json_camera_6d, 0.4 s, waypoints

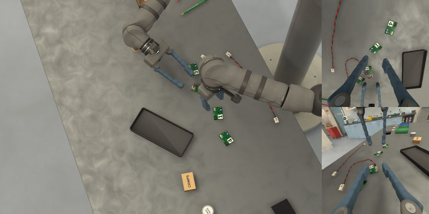R 89 -105 1787, 75 65 5, -63 74 -22, 44. L 184 -23 1707, 9 36 93, -75 64 -17, 46. Camera 1686, -9 -35 -93
{"right": {"position": [0.089, -0.105, 1.787], "rotation": [0.182, -0.138, -0.974, -0.630, 0.744, -0.223], "gripper": 0.044}, "left": {"position": [0.184, -0.023, 1.707], "rotation": [0.656, 0.681, -0.325, -0.749, 0.640, -0.171], "gripper": 0.046}}

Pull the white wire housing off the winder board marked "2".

{"right": {"position": [0.120, -0.076, 1.799], "rotation": [0.183, -0.137, -0.973, -0.631, 0.743, -0.223], "gripper": 0.021}, "left": {"position": [0.184, -0.023, 1.707], "rotation": [0.655, 0.682, -0.324, -0.750, 0.638, -0.172], "gripper": 0.046}}
